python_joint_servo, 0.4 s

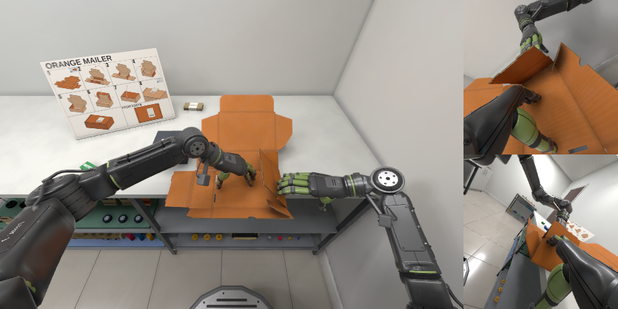R joints 7 32 5 102 94 -90 -68, 384 -209 816, 7 44 -89, 13 88 45, 96, tips 15 -36 107, 22 128 108, 5 129 108, -13 131 104, -30 124 84. L joints 60 27 -71 95 77 -60 -24, 451 -13 816, 2 -1 -100, -13 99 -2, 92, tips 14 7 124, 21 -100 126, 4 -100 125, -12 -104 122, -28 -102 103. Torso joints 368. Base. Head 0 47. Camera 98 -3 1337, 68 0 -73, 0 -100 0
right.servo_j([0.117, 0.554, 0.090, 1.783, 1.648, -1.563, -1.184])
right.gripper.move(0.096)
right.move_thumb(0.015, -0.036, 0.107)
right.move_index(0.022, 0.128, 0.108)
right.move_middle(0.005, 0.129, 0.108)
right.move_ring(-0.013, 0.131, 0.104)
right.move_little(-0.030, 0.124, 0.084)
left.servo_j([1.053, 0.475, -1.245, 1.657, 1.352, -1.046, -0.413])
left.gripper.move(0.092)
left.move_thumb(0.014, 0.007, 0.124)
left.move_index(0.021, -0.100, 0.126)
left.move_middle(0.004, -0.100, 0.125)
left.move_ring(-0.012, -0.104, 0.122)
left.move_little(-0.028, -0.102, 0.103)
torso.move(0.368)
base.move(0.000, 0.000, 0.000)
head.move(0.000, 0.819)

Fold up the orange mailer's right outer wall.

right.servo_j([0.188, 0.640, 0.094, 1.751, 1.680, -1.643, -1.158])
right.move_index(0.020, 0.132, 0.105)
right.move_middle(0.003, 0.131, 0.108)
right.move_little(-0.030, 0.125, 0.084)
left.servo_j([1.045, 0.471, -1.256, 1.644, 1.346, -1.048, -0.415])
left.gripper.move(0.095)
left.move_thumb(0.015, 0.008, 0.124)
left.move_index(0.021, -0.102, 0.125)
left.move_middle(0.004, -0.102, 0.125)
left.move_little(-0.028, -0.102, 0.104)
base.move(0.000, 0.000, 0.001)
